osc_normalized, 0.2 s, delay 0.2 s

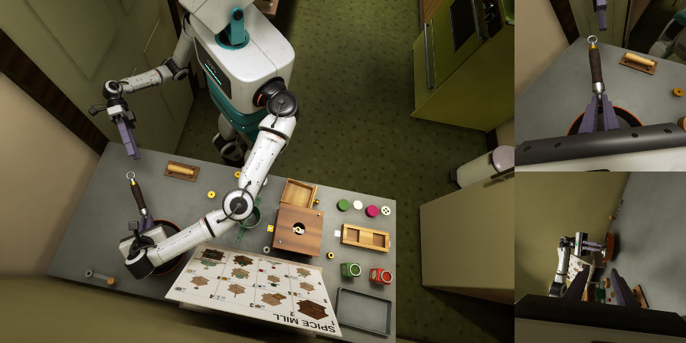R 500 -13 977, 21 95 -22, -5 -22 -97, 50. L 580 206 912, -13 -65 -75, -98 19 0, 11. Base. Camera 408 559 1866, -25 -28 -93, -82 57 5

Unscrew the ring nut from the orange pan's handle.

[0.030, 0.023, -0.009, 0.003, 0.002, -0.014, 0.22, -0.002, 0.016, 0.000, 0.002, 0.008, -0.013, 1.00, 0.000, 0.000, 0.000]
